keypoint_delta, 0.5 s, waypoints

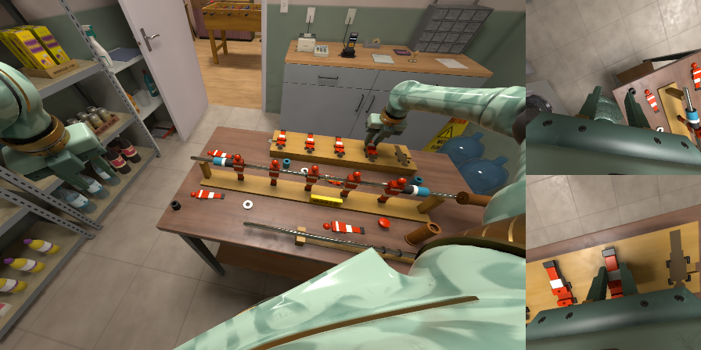R 429 450 540, 5 98 19, 98 -1 -21, 22. L -375 307 247, -13 98 15, 74 0 67, 42. Base. Head -23 50. Camera 520, 0 77 64, 100 0 0

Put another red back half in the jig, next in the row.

R501508501507498501491499504 L500500500504500503497500497
